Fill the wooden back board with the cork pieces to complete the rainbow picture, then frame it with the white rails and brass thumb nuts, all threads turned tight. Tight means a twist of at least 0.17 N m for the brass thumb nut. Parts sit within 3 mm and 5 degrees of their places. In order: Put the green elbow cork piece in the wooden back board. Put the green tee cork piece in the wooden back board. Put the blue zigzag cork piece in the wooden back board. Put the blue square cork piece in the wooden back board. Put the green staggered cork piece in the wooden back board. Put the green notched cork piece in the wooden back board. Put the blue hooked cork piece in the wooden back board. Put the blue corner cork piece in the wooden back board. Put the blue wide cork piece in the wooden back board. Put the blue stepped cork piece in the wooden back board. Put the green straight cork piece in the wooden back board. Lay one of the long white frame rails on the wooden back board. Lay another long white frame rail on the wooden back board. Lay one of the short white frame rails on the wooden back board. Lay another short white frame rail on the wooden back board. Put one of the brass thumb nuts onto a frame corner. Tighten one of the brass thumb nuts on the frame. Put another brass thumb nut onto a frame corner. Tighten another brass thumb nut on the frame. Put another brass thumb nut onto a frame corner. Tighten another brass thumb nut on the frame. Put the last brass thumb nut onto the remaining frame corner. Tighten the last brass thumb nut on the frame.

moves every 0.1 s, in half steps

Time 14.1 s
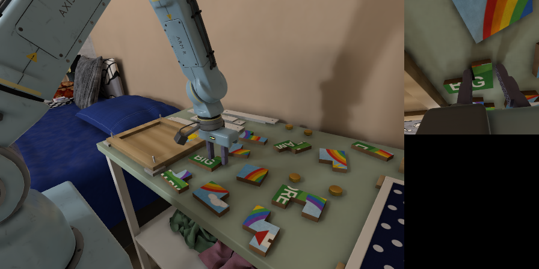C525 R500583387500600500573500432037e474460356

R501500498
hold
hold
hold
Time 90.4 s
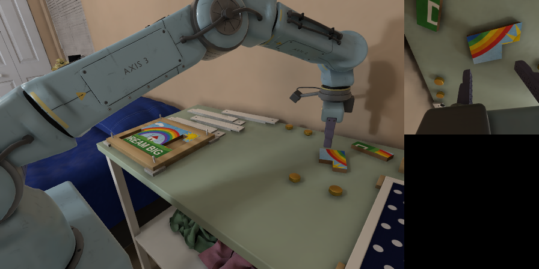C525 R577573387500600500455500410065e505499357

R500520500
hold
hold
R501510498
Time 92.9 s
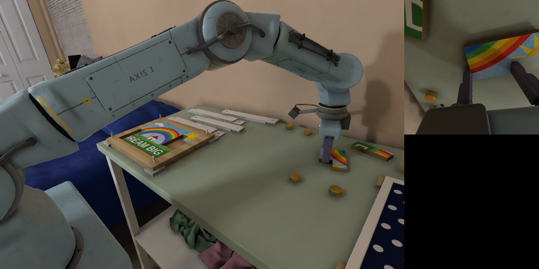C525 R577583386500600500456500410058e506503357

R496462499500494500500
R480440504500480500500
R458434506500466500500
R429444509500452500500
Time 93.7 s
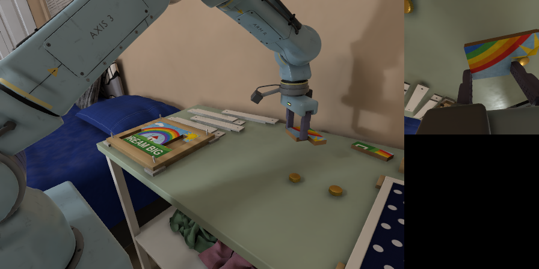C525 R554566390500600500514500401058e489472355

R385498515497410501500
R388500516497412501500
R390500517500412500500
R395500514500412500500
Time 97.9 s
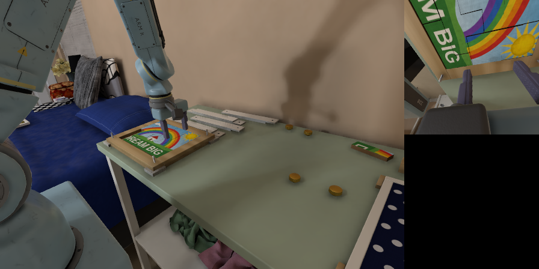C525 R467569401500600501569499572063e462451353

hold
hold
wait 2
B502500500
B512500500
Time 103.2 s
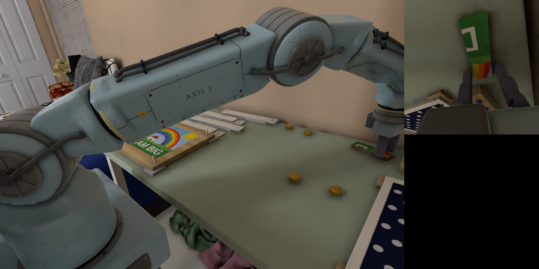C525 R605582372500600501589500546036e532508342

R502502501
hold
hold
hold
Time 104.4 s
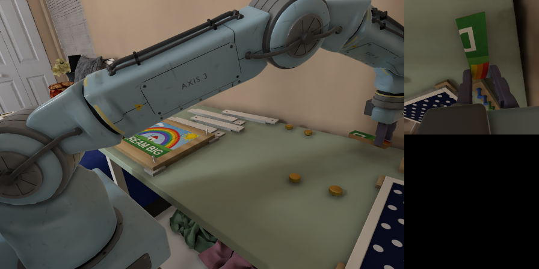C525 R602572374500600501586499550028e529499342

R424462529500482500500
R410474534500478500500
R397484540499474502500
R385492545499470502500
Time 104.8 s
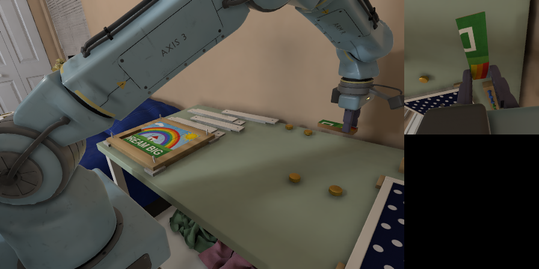C525 R583566381500600501577499564028e520480341

R382498546500466500500
R383500544500464500500
R386502543499462502500e462456506
R385502545499462502500
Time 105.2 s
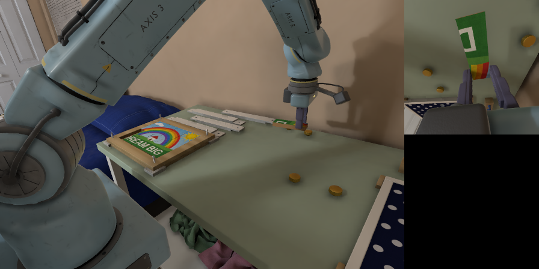C525 R560565390501600500559499580028e510467343

R383500544500460500500
R384500547500458500500
R385500545499458502500
R384500547499458502500
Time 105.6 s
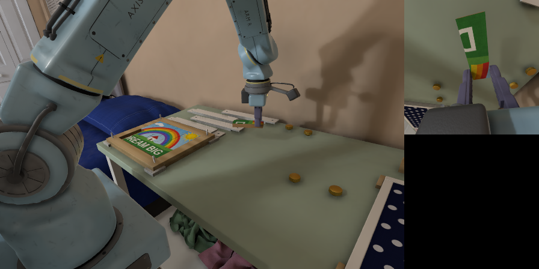C525 R534566400501600500531499595028e501460347

R387500545502458501500
R385500545502456501500
R385500545499456502500
R384500547499458502500
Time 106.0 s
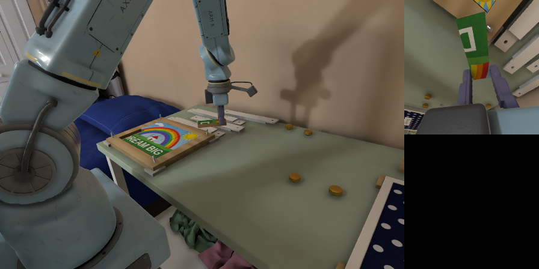C525 R505566411500600501494499600028e492456354

R384500547500458500500
R385500545500460500500
R384500547500462500500
R386500547500462500500
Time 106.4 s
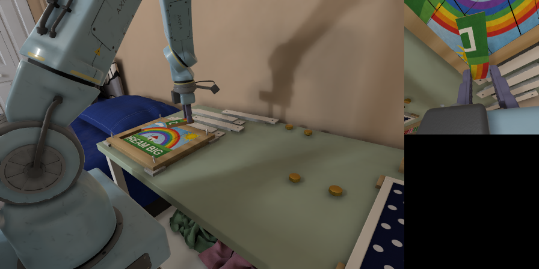C525 R480565421500600501464499593028e484455364

R384500547499464502500
R387500545499468502500
R387500545502470501500
R387502543502472501500
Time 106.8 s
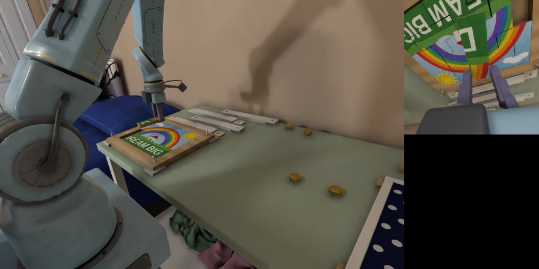C525 R457565430499600500444499583028e475457375

R397508540500476500500
R418518535500480500500
R446534521500486500500
R473542510500492500500
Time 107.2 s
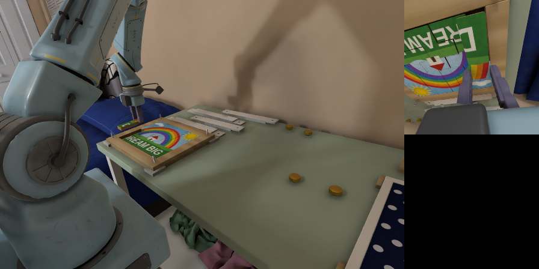C525 R436570438500600500430500571028e467462386

R490538505
R497524501
R502510501
hold
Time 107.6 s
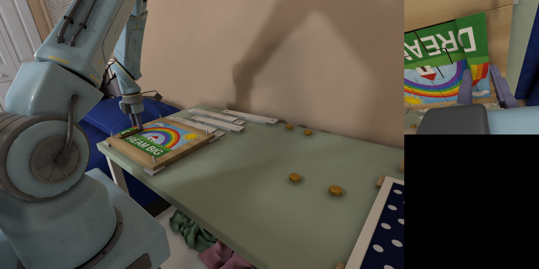C525 R434575438500600500429500570028e466466390

R500500500
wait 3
R500502500
R502506501
R502510501
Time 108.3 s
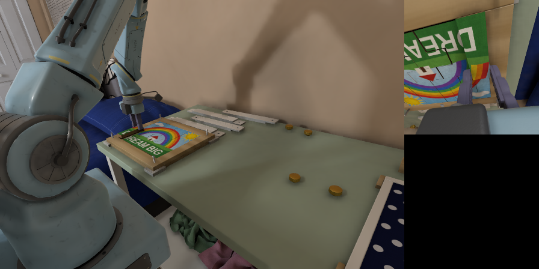C525 R434576439500600500429500570028e466466390

R500510500
R500510500
R502510501
R502508501
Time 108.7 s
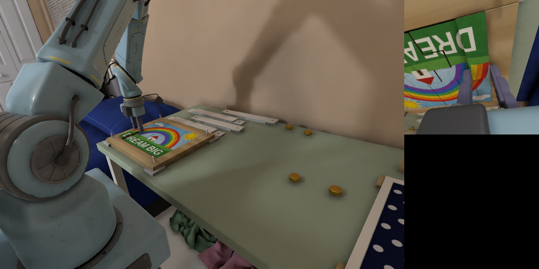C525 R435579439500600500429500570028e466467391

R500502500
hold
hold
R500500500502500501508
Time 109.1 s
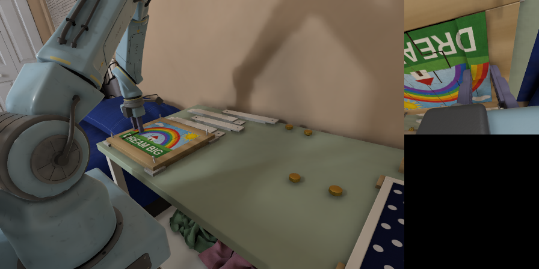C525 R434579439499600500429499570028e466467392

hold
R500500500500500500510
hold
hold
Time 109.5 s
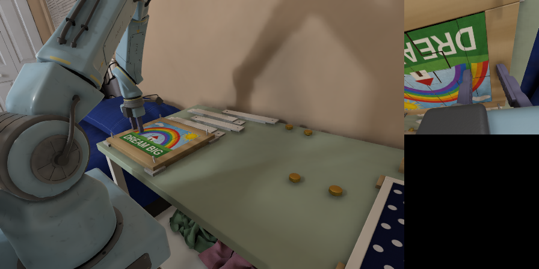C525 R434579439499600501429499570038e466467391

R500498500
R502496501500500500503
R502482501500502500500
R502466501500508500500
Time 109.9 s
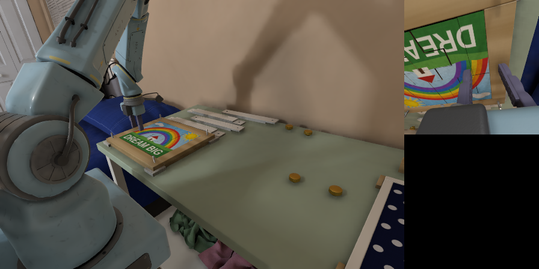C525 R435577439499600501429499571041e466466390

R520454505500524500500
R541450510500540500500
R565460514500560500500
R578474519500574500500
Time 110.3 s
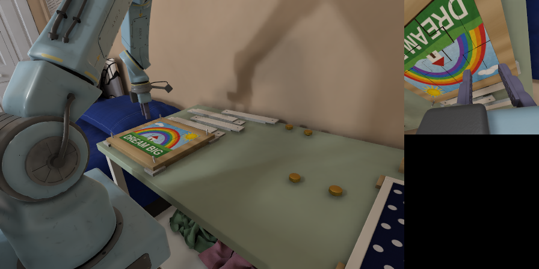C525 R443567441500600501453499588041e468461384

R584488521500580500500
R583496518500582500500
R585502519500584500500
R584506521500582500500
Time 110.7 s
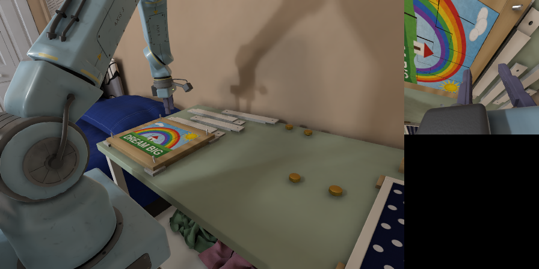C525 R464566446500600501522499598041e472461382

R578516519498572499500
R571526516498560499500
R549532513500542500500
R527534507501528498500
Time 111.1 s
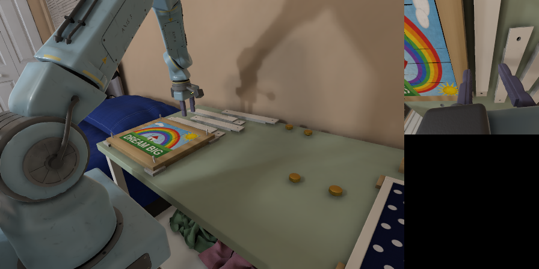C525 R477572449499600500559500580041e476467386

R512524502501514498500
hold
hold
R497500501500500500500
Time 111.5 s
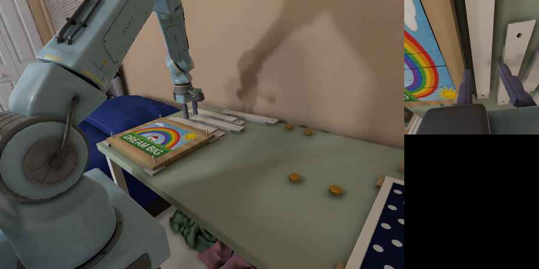C525 R478574449500600500562500578041e476468387

hold
R500510500500504500500
R500522500500510500500
R500532500500514500500
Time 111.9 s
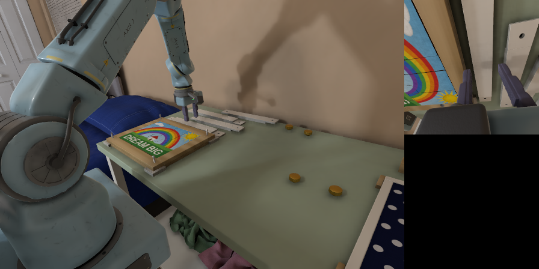C525 R478577449500600500566500575041e476470388

R500534500500512500500
R500528500500508500500
R500522500
R500514500
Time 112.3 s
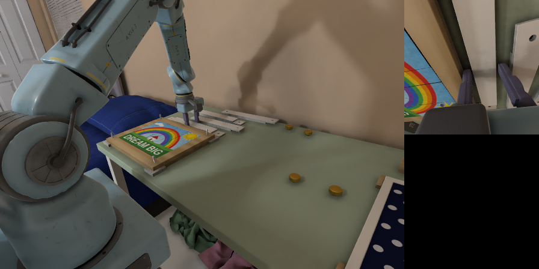C525 R478583449500600500570500571041e476473391

R500506500500500500488
hold
R502500501
hold
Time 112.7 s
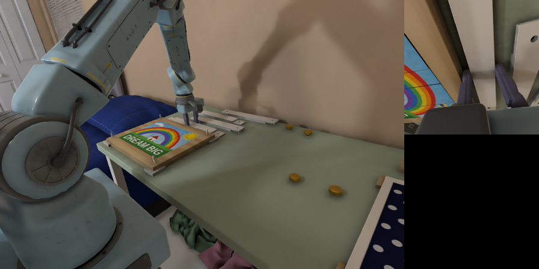C525 R478583449500600500570500571035e476473392

hold
hold
R500500500500500500490
hold
hold
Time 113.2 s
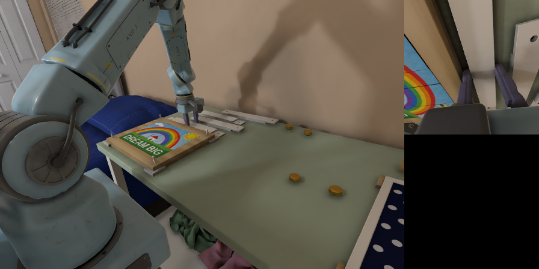C525 R478583449500600500570500571035e476473392

R500484500
R500466500
R498446499
R495432496
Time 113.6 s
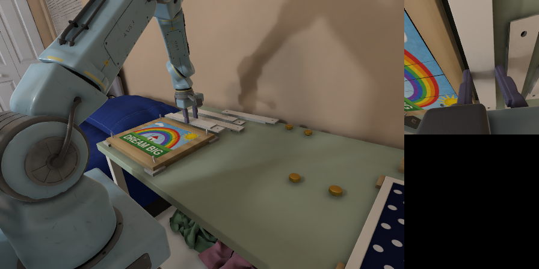C525 R478578449500600500570500571035e475470389

R489430490
R483438483
R472462476
R466486469500502500500
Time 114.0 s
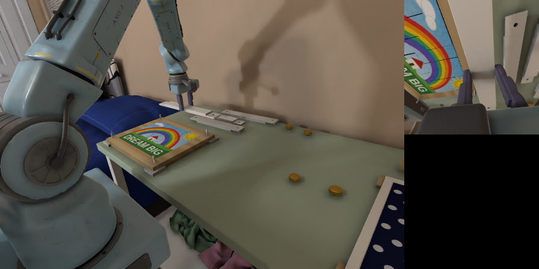C525 R474564446500600500570500571035e472461382

R468514470
R476534477
R488538487
R495530496
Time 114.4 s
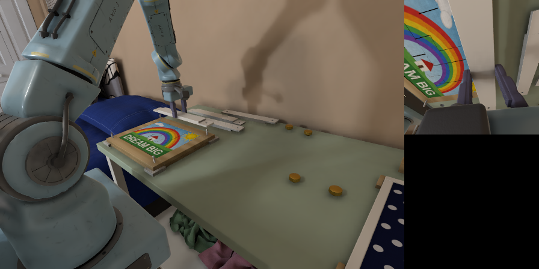C525 R469569441500600500571500571035e470460382

R500518500
hold
hold
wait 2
R500502500
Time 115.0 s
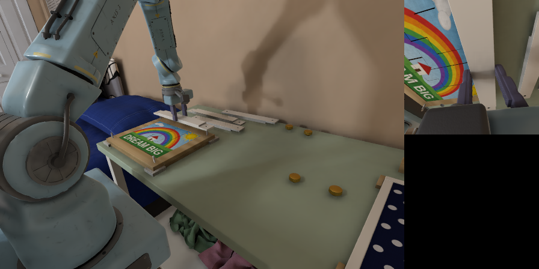C525 R469572441500600500571500571035e470461383

R500504500
R501508498
R501510498
R500510500
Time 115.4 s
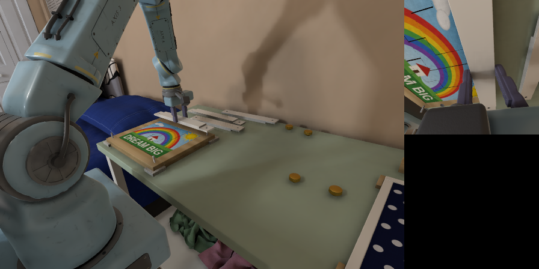C525 R469573440500600500571500571035e470462384

R500512500
R499510502
R499510502
R502510501
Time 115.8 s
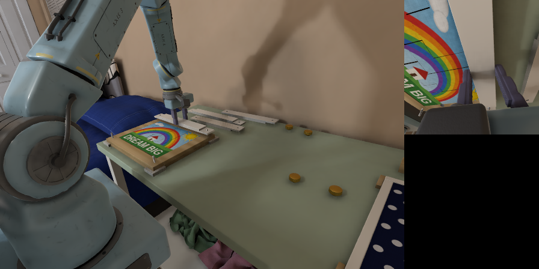C525 R469576441500600500571500571035e470463385

R502510501
R500510500
R500508500
R500504500
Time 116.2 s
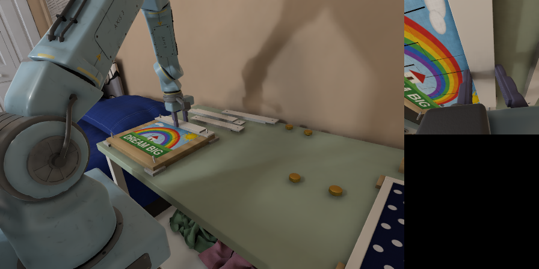C525 R469578441500600500571500571035e471465386

hold
hold
R500500500500500500510
hold
R500500500498500499507
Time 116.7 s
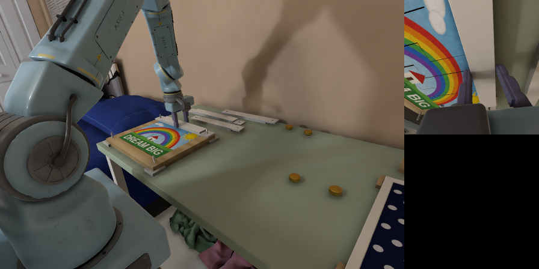C525 R469578441500600500571500570043e471465386

hold
R500498500500500500500
R500484500
R500464500
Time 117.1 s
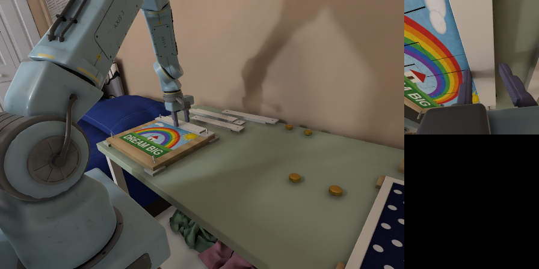C525 R469577441500600500571500571042e470464386

R511454510
R530452529500498500500
R552464552500494500500
R571478571500492500500
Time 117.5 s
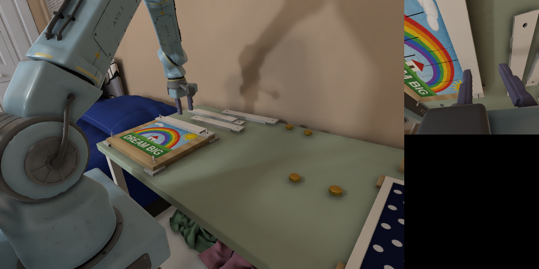C525 R474568445500600500570500571042e472463384

R582492580500492500500
R584502582502492501500
R576512575502492501500
R563524562500494500500
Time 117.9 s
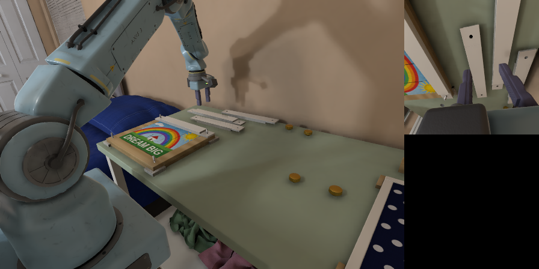C525 R493567464500600500565500576042e480477392

R544534543
R525538526
R511528512503498499500
R502514505
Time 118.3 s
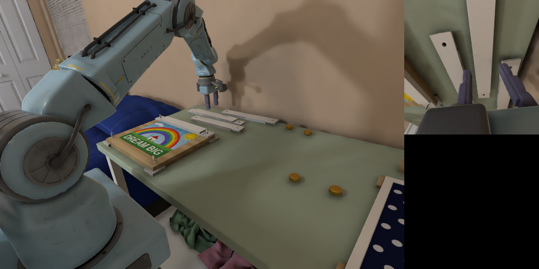C525 R500574471500600500564500577042e483488398

R500502500500500500500
hold
R500500500
hold
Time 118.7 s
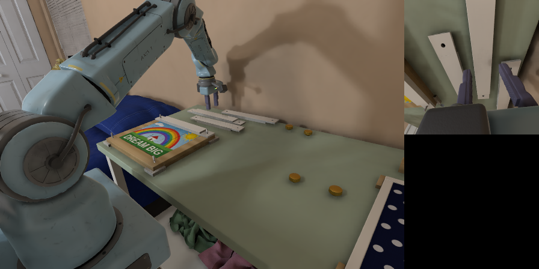C525 R500574471500600500564500577042e483488398

R500508500500504500500
R500520500500510500500
R500530500500514500500
R500534500500514500500
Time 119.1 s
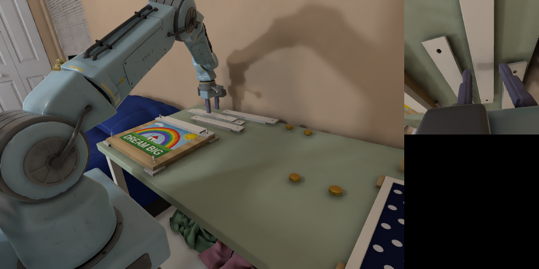C525 R500579471500600500569500572042e483490399

R500530500
R500524500
R502514501500502500500
R502508501500502500487
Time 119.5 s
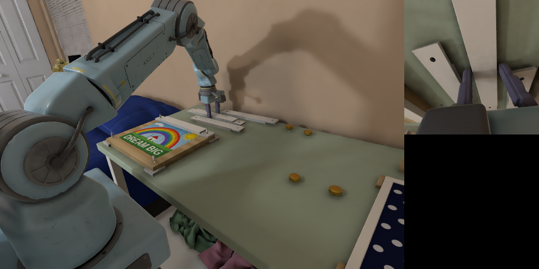C525 R500583471500600500571500570042e484493400

hold
hold
R502500501
hold
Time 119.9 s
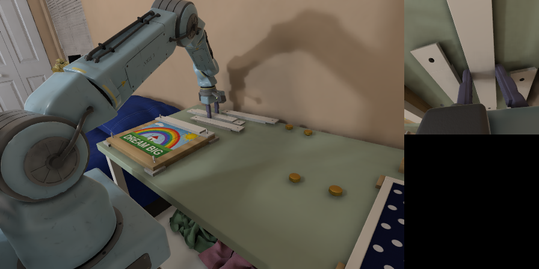C525 R500584471500600500571500570035e484493400

hold
R500498500500500500490
R500484500
R498464499
R492444493
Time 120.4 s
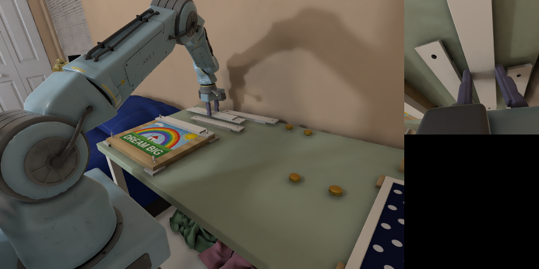C525 R500580471500600500571500570035e483491399

R481430481
R459430458
R437440438
R424462427e472416446
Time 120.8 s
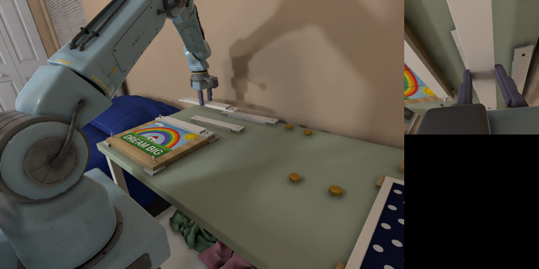C525 R491566462500600500571500570035e479475391

R418480420e472426448
R415492415
R413498415
R415502415
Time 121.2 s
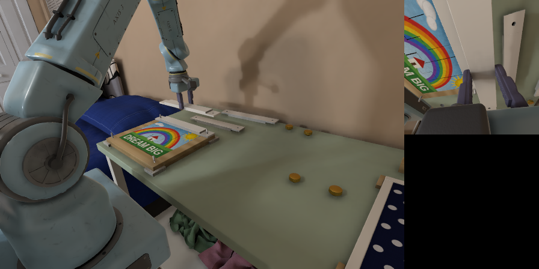C525 R473563444500600500571500570035e471460380

R414500417
R413500417
R414500417
R416500418
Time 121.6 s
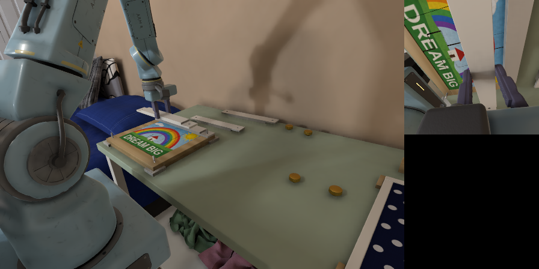C525 R454563426500600500571500570035e461450372

R418500420
R421504424
R429510431
R445522445
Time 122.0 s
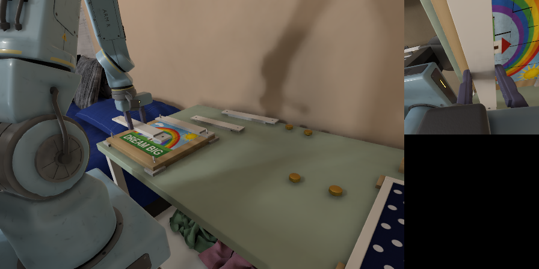C525 R437564409500600500571500570035e450444366

R462532463
R479534482
R494528494
R501516498
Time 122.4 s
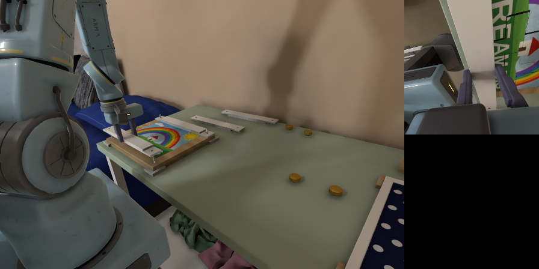C525 R431570404499600500571501570035e446446371

R500506500
hold
hold
hold
R502502501
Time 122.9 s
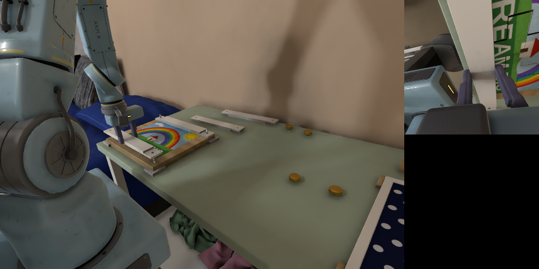C525 R431572404499600500571500570035e445446372

R502504501500502500500
R499508502
R500510500
R500510500
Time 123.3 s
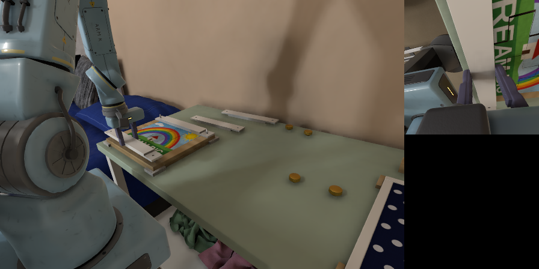C525 R432574404499600500572501570035e445447373

R500510500
R500510500
R500510500
R500510500
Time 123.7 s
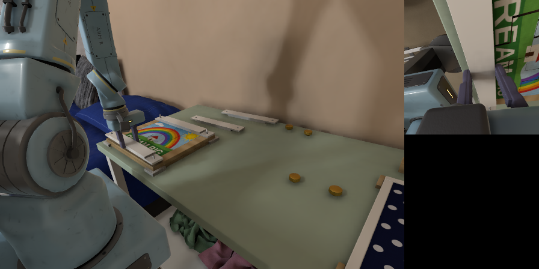C525 R432576404499600500572501570035e444449376

R500512500
R500512500
hold
R498502499
